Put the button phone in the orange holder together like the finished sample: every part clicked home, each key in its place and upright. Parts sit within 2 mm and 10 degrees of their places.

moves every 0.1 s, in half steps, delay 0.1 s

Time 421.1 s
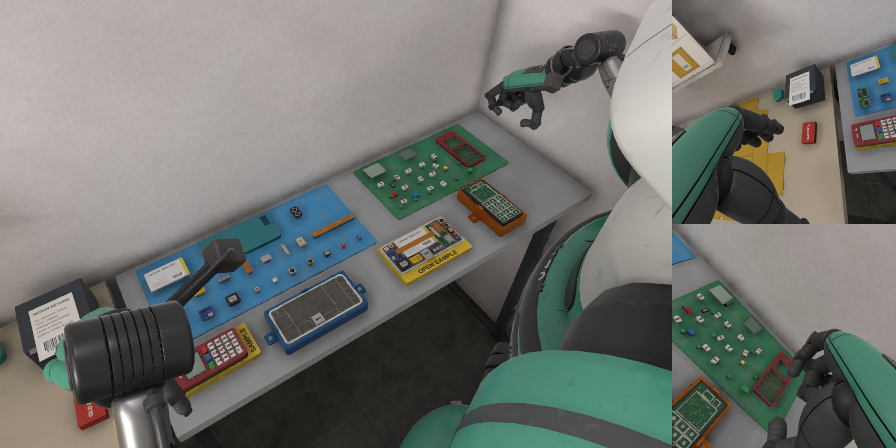C549 R587655448500600500427500569025t516519606i516574608m506544575r490540566l478539560e634641362 L449618301501600500583500445096t515512623i521394624m504394625r488393622l472396602e490618220

R457558507500428500500i500495500
R452560509500418500500t501506500i501495500e493482563
R448560510500414500500e482480575
R447562509499412502500t500495499i501495498m500500499e471476581
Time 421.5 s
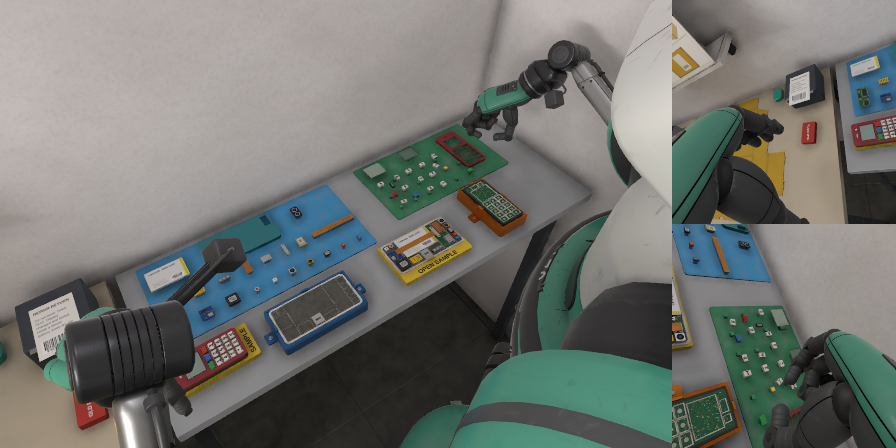C549 R578668450500600499402501520010t517530607i518566608m506544575r490540566l478539560e634638372 L449618301500600500583500445096t515512623i521394624m504394625r488393622l472396602e490618220

R447564509500412503500t500507496i502486494m500500497r500500498l501500498e457474585
R447564509500412503500t500501500i500499500m501500500r500500501l501500500e442472584
R447566509502414501500t501507498i501494498m500500499r500500499l500500499e423470581
R454566510502424501500t500498502i499507503m500500502r500500501l500500501
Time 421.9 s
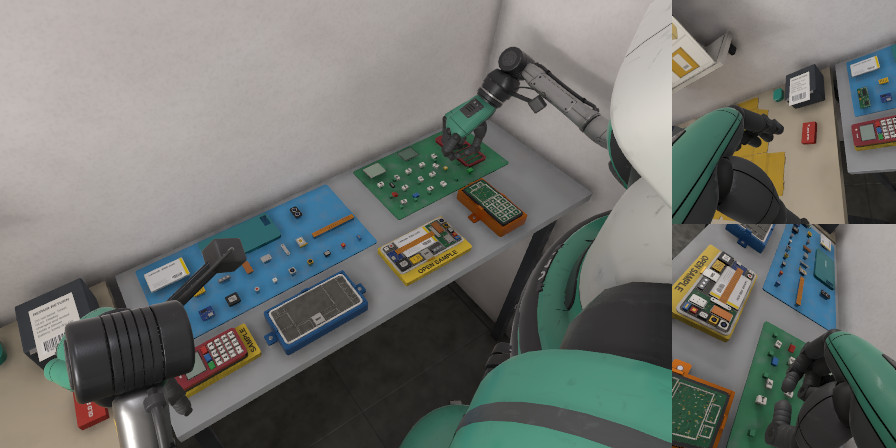C549 R567682452500600498410500456003t517533605i519558606m507543573r490540565l479539559e625632391 L449618301500600500583500445096t515512623i521394624m504394625r488393622l472396602e490618220

R462562507502436501500
R475552504502454501500
R485542502502472501500
R494524500500488500500
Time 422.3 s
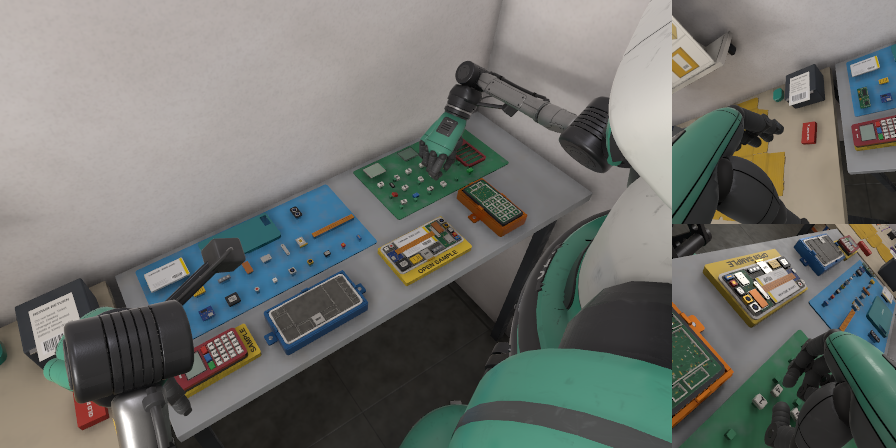C549 R559695453500600499437499422007t517531606i518563608m506544574r490540566l479539560e605626404 L449618301501600500583500445096t515512623i521394624m504394625r488393622l472396602e490618220

R497508500
hold
hold
R507500501501514498500t500502500i500498500
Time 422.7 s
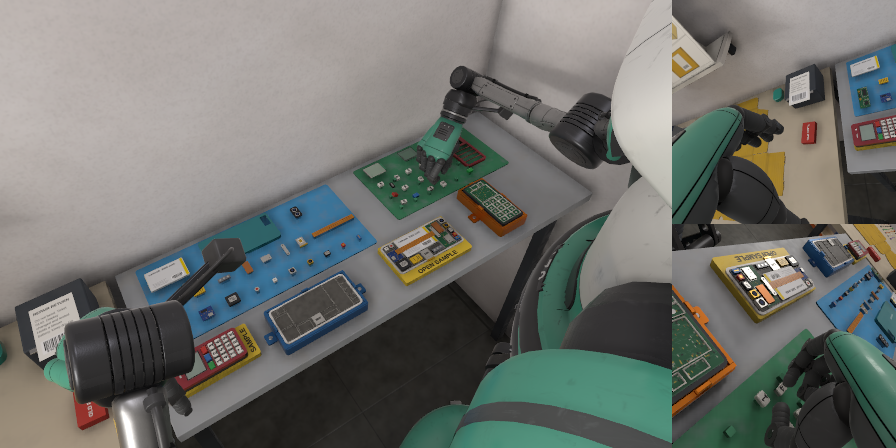C549 R559697453500600499438499421007t517531606i518563608m506544574r490540566l479539560e603625404 L449618301501600500583500445096t515512623i521394624m504394625r488393622l472396602e490618220

R513502501501528498500t500502499i500498499m500500499
R514504499503534500500t500502500i500498500m500500499
R511506496502534501500t500501499i500498499
R507510495500534500500t500503499i500497499m500500498r500501498l500500498
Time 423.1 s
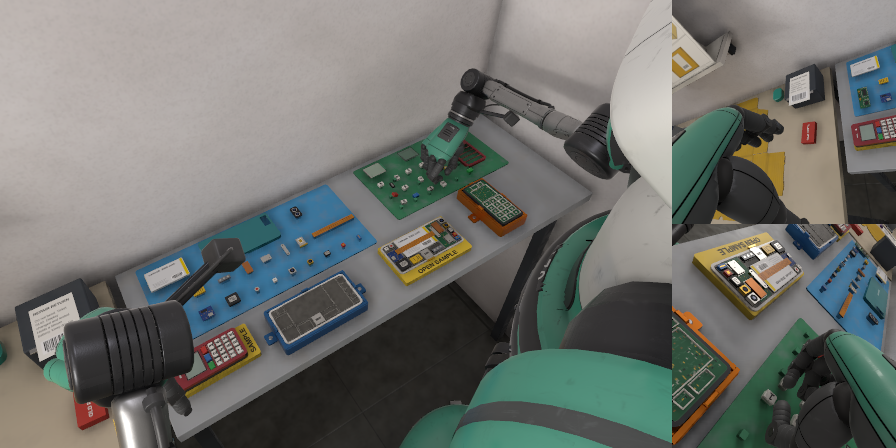C549 R561697453501600500424501435005t517533606i518561608m506543574r490540566l479539560e609628401 L449618301501600500583500445096t515512623i521394624m504394625r488393622l472396602e490618220

R504512495500532500500t500499500i500499500m500500501r500501500l501500500
R503514497501520498500t500502499i500498499m500500499r500500499l500500499
R501514498t500499501i500501501m500500502r500500501l500500501
hold
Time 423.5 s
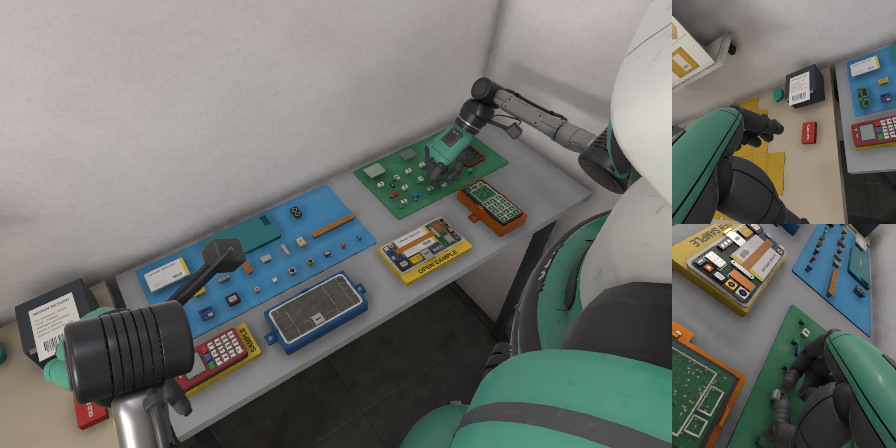C549 R562700453502600500413501450002t517534605i518559607m506543573r490541565l479539559e614632396 L449618301501600500583500445096t515512623i521394624m504394625r488393622l472396602e490618220

Rr500500501
hold
R500500500t500505500i500495500
hold
Ri500495500
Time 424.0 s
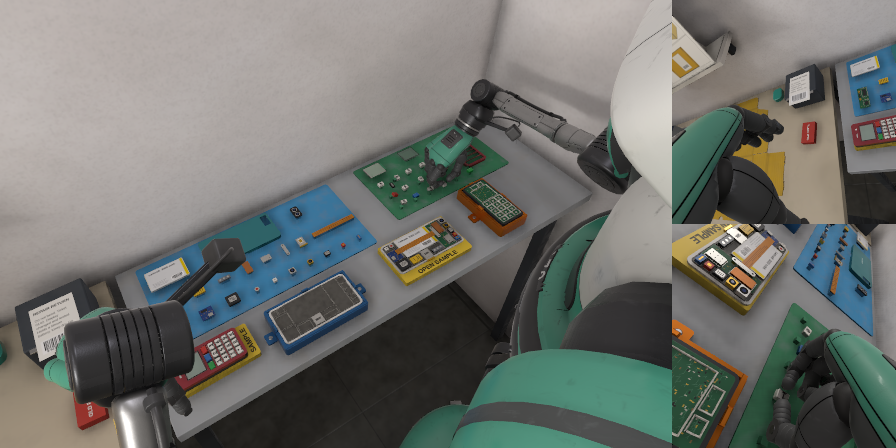C549 R562701452502600500414502450001t517535606i518558608m506543574r490540566l478539560e614632396 L449618301501600500583500445096t515512623i521394624m504394625r488393622l472396602e490618220

Ri501495500
Ri501495500
Rt500501500
Rt500503500
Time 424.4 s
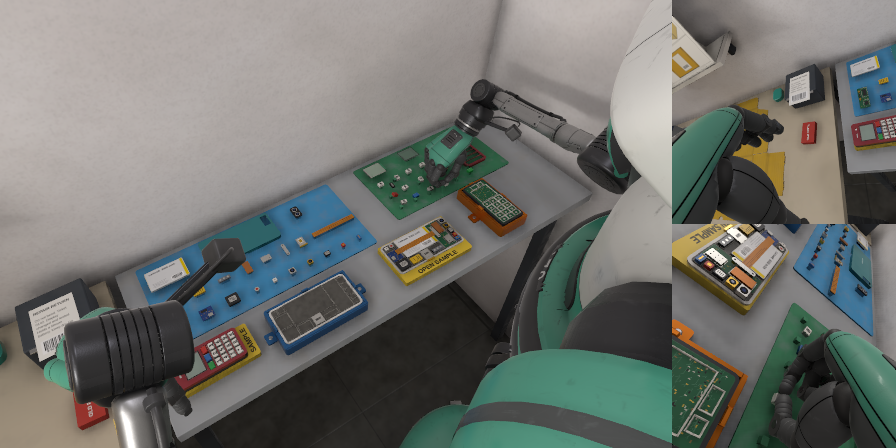C549 R562701452502600500414502450000t517538606i519553608m506543574r490540566l478539560e614632396 L449618301501600500583500445096t515512623i521394624m504394625r488393622l472396602e490618220

Rt500504500
Rt500504500
Rt500501499i500497498m500500499
Rt501503498i501494497m500500497r500500498l501500498
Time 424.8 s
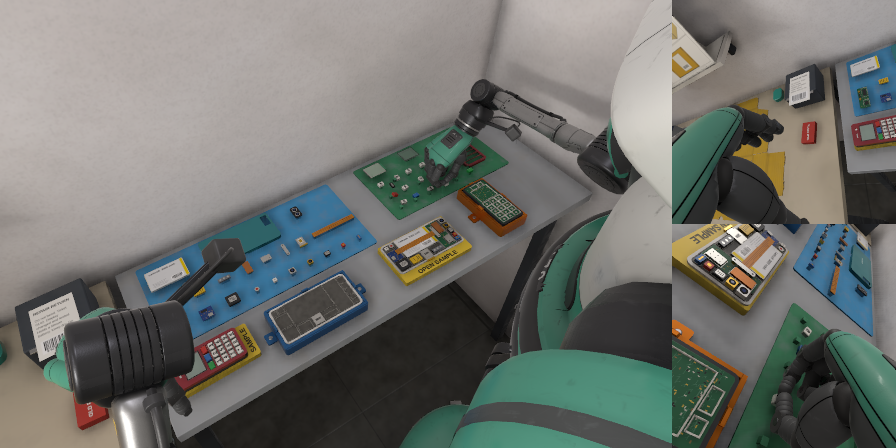C549 R562701452502600500414501450000t517541607i519553609m506543574r490540566l478539560e614632396 L449618301501600500583500445096t515512623i521394624m504394625r488393622l472396602e490618220

Rt501503497r500500497
Ri501495497m500500497l501500497
R500496500i500496497l500500499
R500488500t500501499i500501499m500500501r500500501l500500501
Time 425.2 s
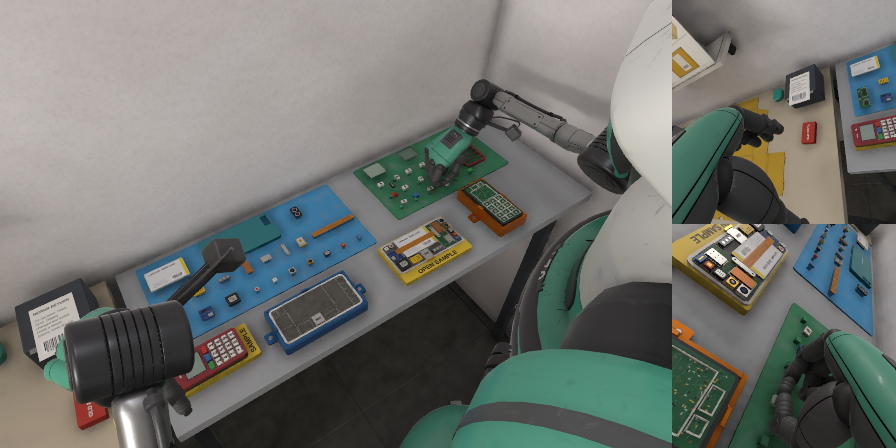C549 R562701452502600500414502450000t517540606i519551608m506543571r490540563l479539557e614632396 L449618301501600500583500445096t515512623i521394624m504394625r488393622l472396602e490618220

R499478504t500497500i499506500m500500502r500500502
R494474510t500491502i499511500l500500502
R492478512m500500502r500500502
R496488507t500494500l500500501
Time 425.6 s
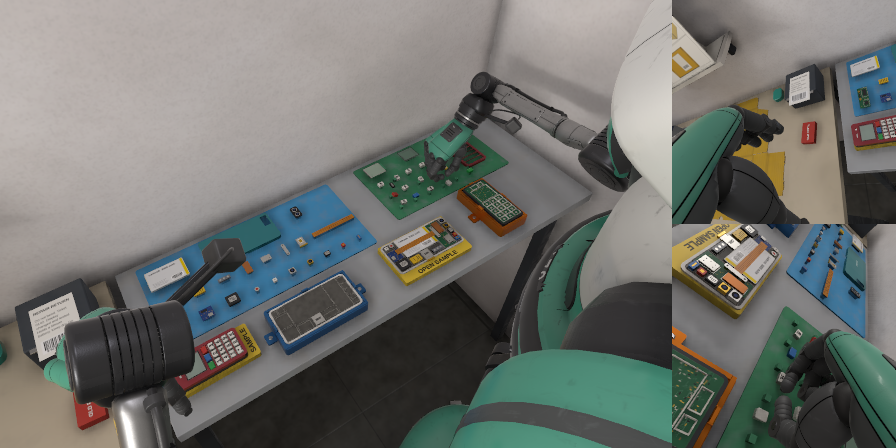C549 R561696454502600500414501450004t517533607i518560608m506543573r490540565l479539559e614631397 L449618301501600500583500445096t515512623i521394624m504394625r488393622l472396602e490618220

hold
hold
hold
R493496502500520500500
R486492507500542500500
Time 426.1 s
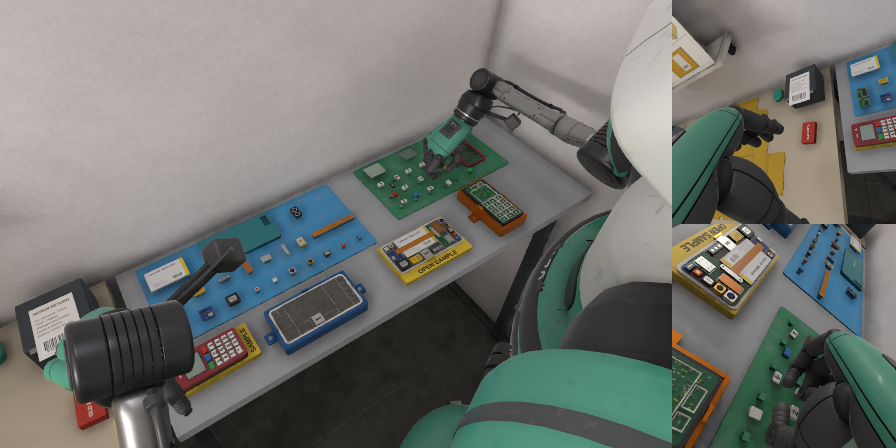C549 R561695455502600500413502451006t517531606i518562608m506543574r490540566l479539559e615631396 L449618301501600500583500445096t515512623i521394624m504394625r488393622l472396602e490618220

R482492511502560501500
R478494516502572501500
R475496516499580502500
R473498516499586502500
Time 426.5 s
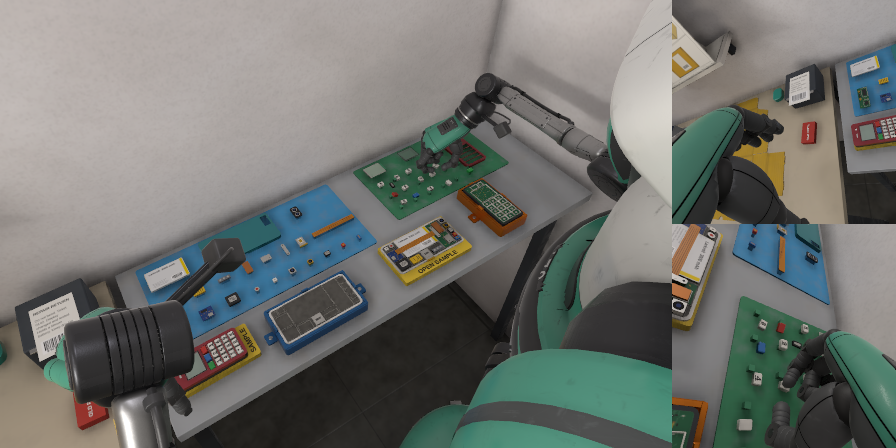C549 R557694457502600500401502489006t517531606i518562608m506543574r490540566l479539559e618635390 L449618301501600500583500445096t515512623i521394624m504394625r488393622l472396602e490618220

R471500517502588501500
R471500517503588500500e475534446
R473500516503588500500e456536448
R471502517502586501500e437532453
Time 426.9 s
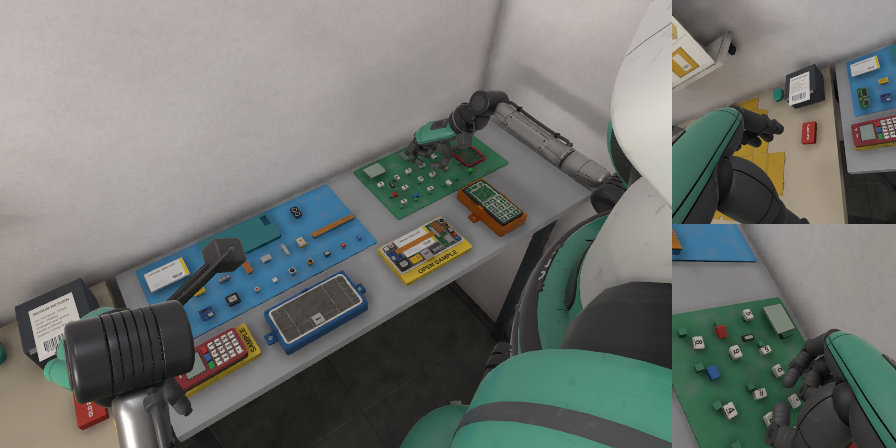C549 R552694461501600499414501550006t517531606i518562608m506543574r490540566l479539559e616642380 L449618301501600500583500445096t515512623i521394624m504394625r488393622l472396602e490618220

R474504517500576500500
R477504514501566498500 L500498500
R484508510501550498500e452508485
R488510505501536498500e477502499
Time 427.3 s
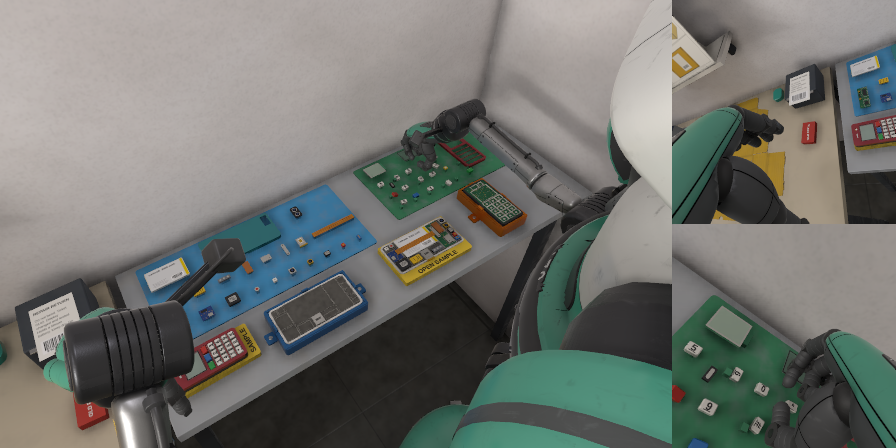C549 R546695464499600499459500591006t517531606i518562608m506543574r490540566l479539559e601647371 L449618301501600500583500445096t515512623i521394624m504394625r488393622l472396602e490618220

R495508503501520498500e492498503
hold
R500500500
hold
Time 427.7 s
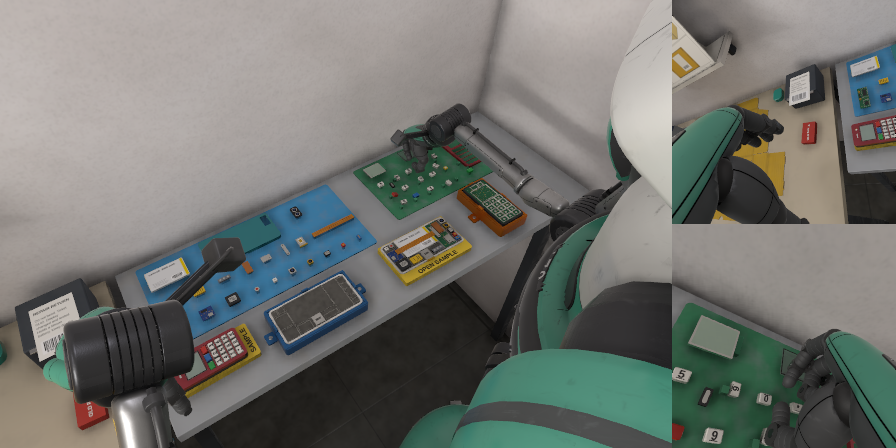C549 R545697465500600500470500596006t517531606i518562608m506543574r490540566l479539559e600647371 L449618301500600500583500445096t515512623i521394624m504394625r488393622l472396602e490618220

R498500499500496500500t500502500i500499500
R497504497498484499500t500502499i500498499r500500499
R494508498498472499500t500502500i500499500r499500500
R493512496500468500500i500498499
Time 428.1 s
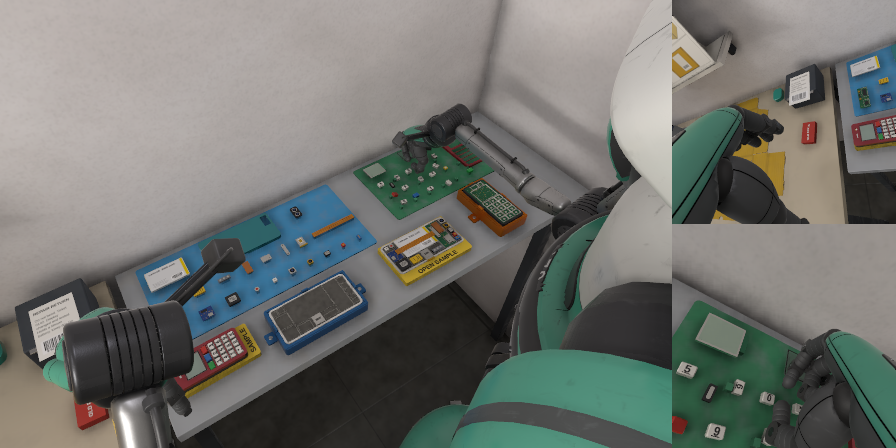C549 R544698464501600499460501592004t517533606i518561607m506543574r490540566l479539559e602646373 L449618301501600500583500445096t515512623i521394624m504394625r488393622l472396602e490618220

R491518495500468500500i500500501
R495518496500480500500t500501499i500498499
R498514499500492500500t500500501i500500501r501500500
R498510499t500500501
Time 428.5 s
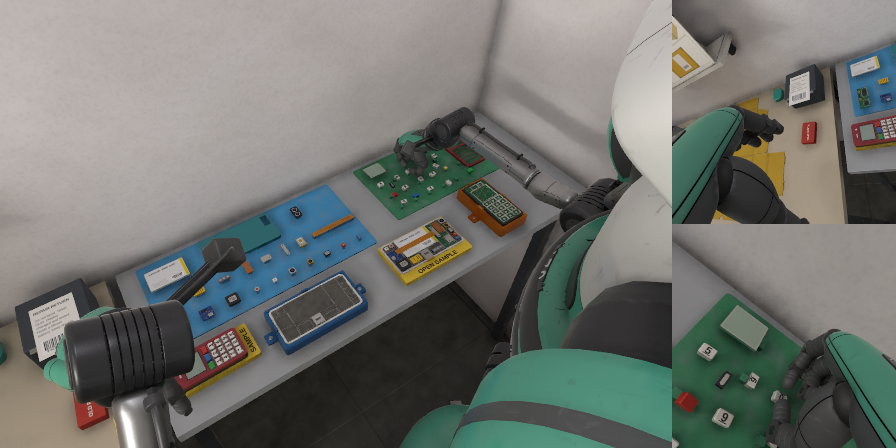C549 R543701464501600499446501584003t517534606i518560607m506543574r490540566l479539559e605645376 L449618301501600500583500445096t515512623i521394624m504394625r488393622l472396602e490618220

Rt500499501
hold
Rt500502500i500497500
Rt500505500i500495500
Ri500494500
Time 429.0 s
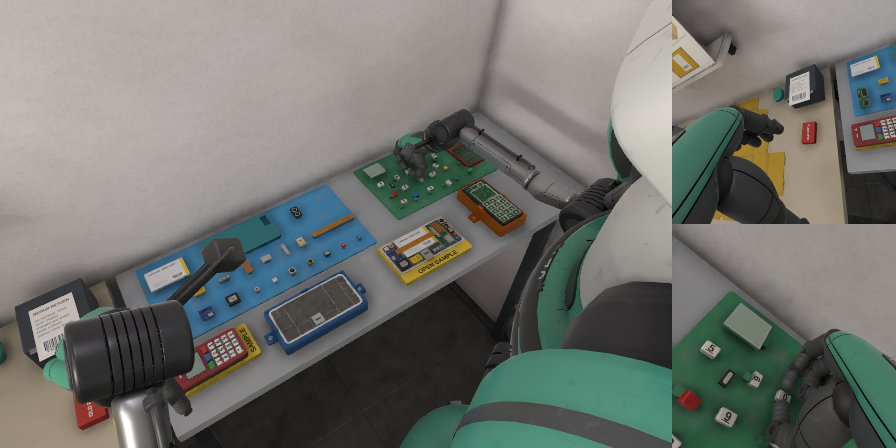C549 R543702464501600499446501584001t517535607i518558608m507543574r490540566l479539559e605645376 L449618301501600500583500445096t515512623i521394624m504394625r488393622l472396602e490618220

Ri501494500
Rt500499499i500498499
Rt501501497i501496497m500500499r500500499l500500499
Rt501504496i501495496m500500497r500500497l501500497
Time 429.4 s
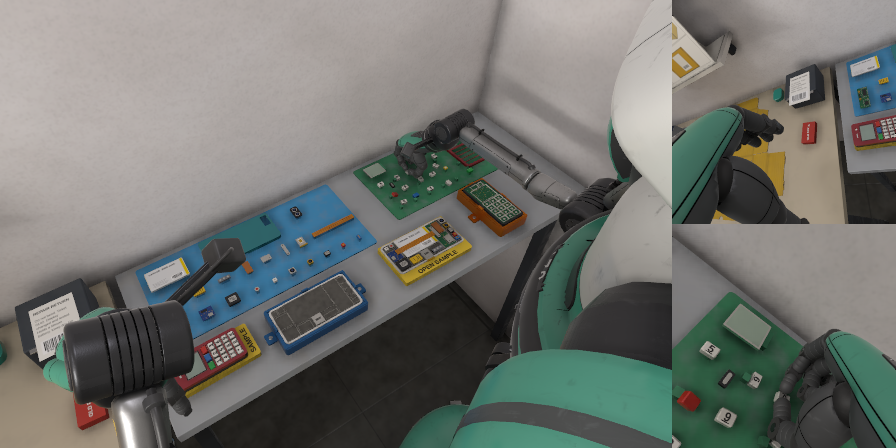C549 R543702464501600499446501584000t517535607i518556609m507543574r490540566l479539559e605645376 L449618301501600500583500445096t515512623i521394624m504394625r488393622l472396602e490618220

Ri501496497
Rt501506497i501495497m500500497r500500497
Rm500500497r500500497l500500498
Rm500500497l500500498
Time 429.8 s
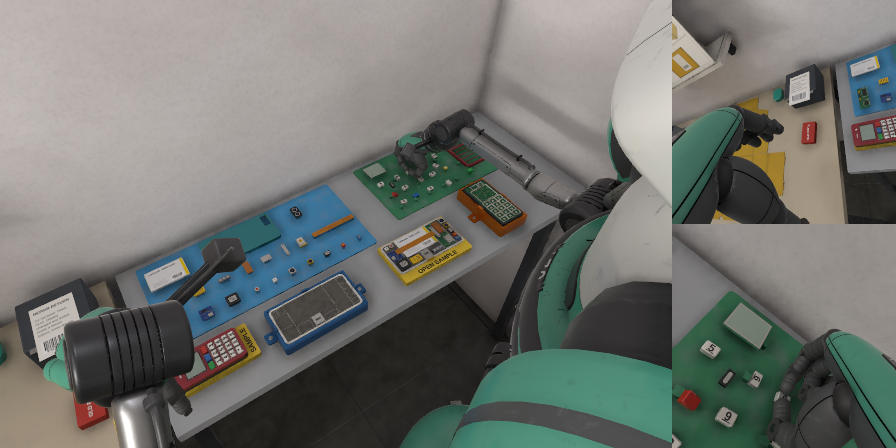C549 R543702464501600499446501584000t518535606i519555608m507543570r491540563l479539557e605645376 L449618301501600500583500445096t515512623i521394624m504394625r488393622l472396602e490618220

R500496500m500500497r499500497l500500498
R500488500m500500497r499500497l500501498
R504478498500496500500
R514472491500480500500m500500497r500501497l500501498
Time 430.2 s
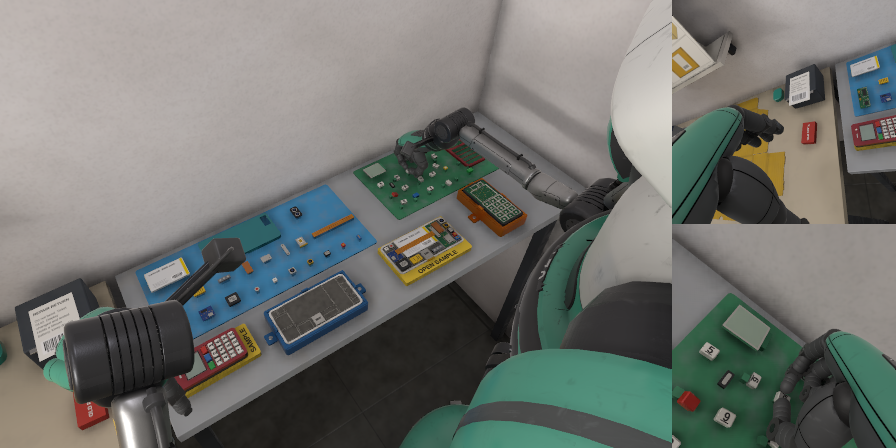C549 R543699464501600500446501584000t518535606i519555608m507543566r490540559l479540554e605645376 L449618301501600500583500445096t515512623i521394624m504394625r488393622l472396602e490618220

R524472479500458500500
R536476468500436500500
R546482460500418500500m500501498r500501499l500501499
R551486457499408502500e573464529
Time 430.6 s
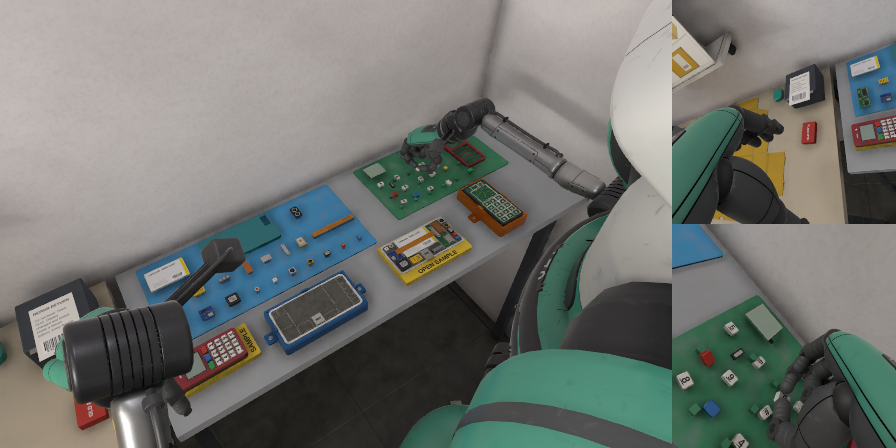C549 R549695458502600500420501560000t518535606i519555608m507543564r490541557l478541552e616643378 L449618301501600500583500445096t515512623i521394624m504394625r488393622l472396602e490618220

R555488455499404502500e553464531
R557490454497402500500m500501500r500502499e538466533
R557492454497402500500
R554494454497400500500
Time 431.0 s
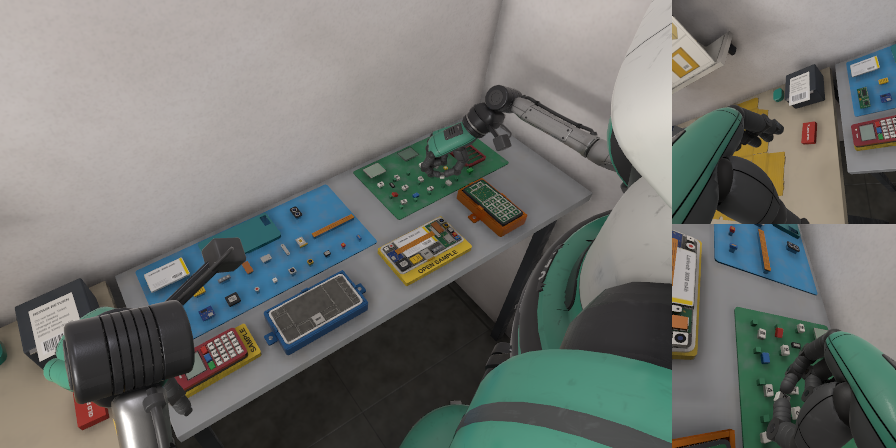C549 R562692448502600501401502485001t518535606i519555608m507545563r490543556l478542551e630634386 L449618301501600500583500445096t515512623i521394624m504394625r488393622l472396602e490618220

R555496455499400502500
R557496454497402500500
R557498454497402500500
R557500454497402500500
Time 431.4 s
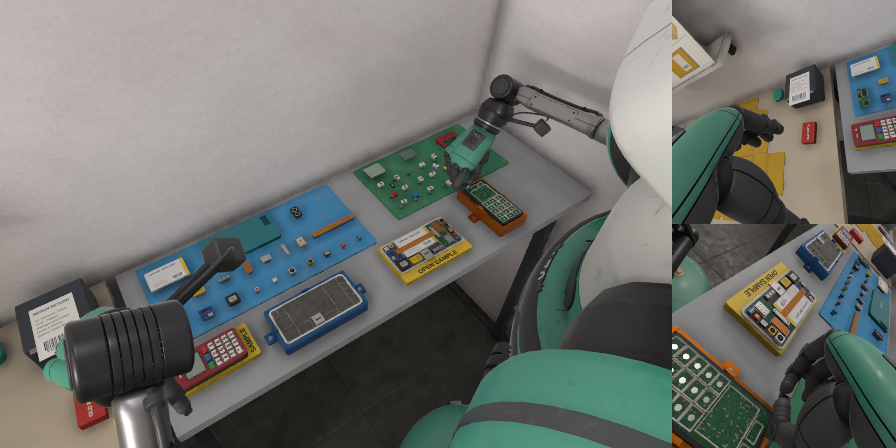C549 R573691438500600501436501423001t518535606i519555608m507545563r490543556l478542551e632627393 L449618301501600500583500445096t515512623i521394624m504394625r488393622l472396602e490618220

R557500454498402499500
R557502454498402499500e516462525
R557504454498404499500e522450530
R550504459498412499500e522442533
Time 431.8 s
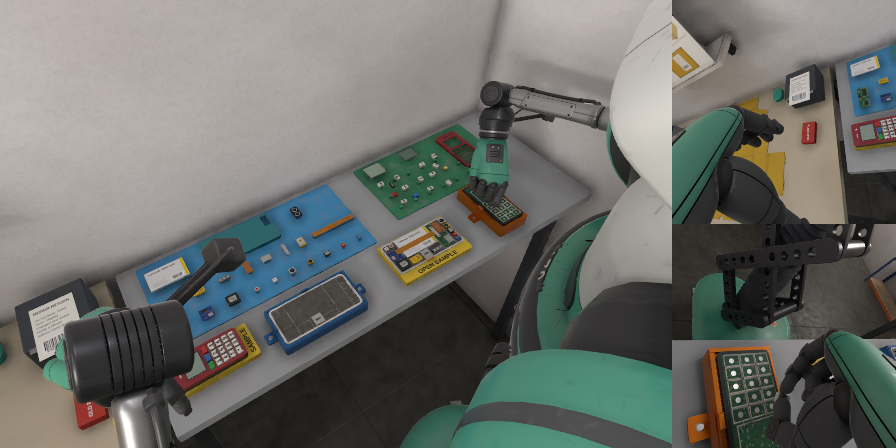C549 R584692429500600501494501400001t518535606i519555608m507545563r490543556l478542551e635622396 L449618301501600500583500445096t515512623i521394624m504394625r488393622l472396602e490618220

R543506463497426497500e517452526
R532508472497444497500
R523510480497460500500
R514506491499480502500
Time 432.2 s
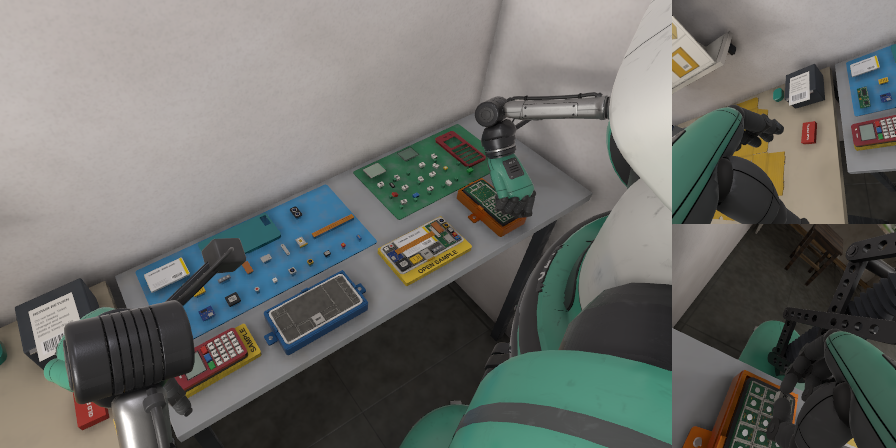C549 R592694422500600500545500411001t518535606i519555608m507545563r490543556l478542551e639612401 L449618301501600500583500445096t515512623i521394624m504394625r488393622l472396602e490618220

R505502497500494500500
hold
hold
R497504503500494500500
R496510505501490498500
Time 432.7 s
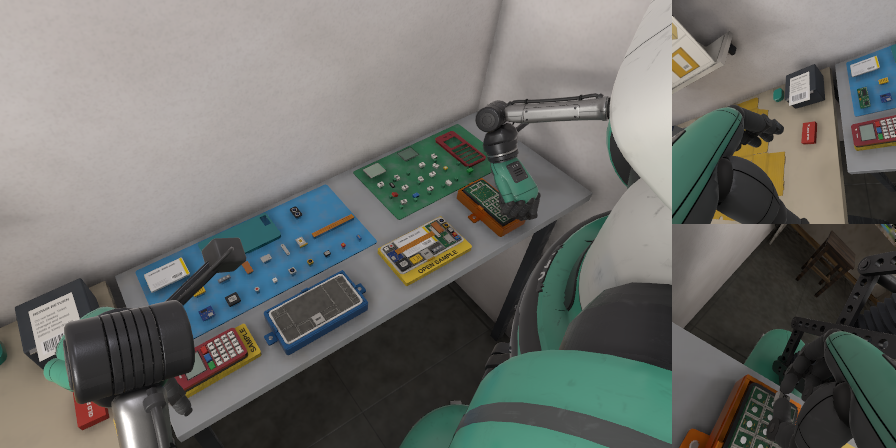C549 R593694421500600500548500412001t518535606i519555608m507545563r490543556l478542551e639611401 L449618301501600500583500445096t515512623i521394624m504394625r488393622l472396602e490618220

R498510506501492498500
R499506502t500505498i501496498
R500502500t500502499i500499499
Rt500499500i500501500
